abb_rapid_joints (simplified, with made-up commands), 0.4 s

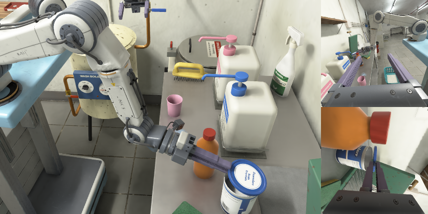R joints 5 60 105 5 -61 89, 923 -261 151, 96 -17 -24, 24 -4 97, 8. L joints 47 37 118 54 101 16, 579 224 328, 17 -98 -7, -98 -17 -7, 80. Torso joints 748. Camera 834 -744 744, -12 75 -65, 99 16 0
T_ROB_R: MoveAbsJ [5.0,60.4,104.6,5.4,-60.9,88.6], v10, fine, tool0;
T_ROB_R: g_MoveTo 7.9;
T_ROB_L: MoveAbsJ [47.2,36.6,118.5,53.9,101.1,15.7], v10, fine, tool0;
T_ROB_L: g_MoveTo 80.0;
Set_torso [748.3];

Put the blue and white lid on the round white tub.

T_ROB_R: MoveAbsJ [5.0,62.3,103.6,5.3,-61.8,88.7], v30, fine, tool0;
T_ROB_R: g_MoveTo 5.0;
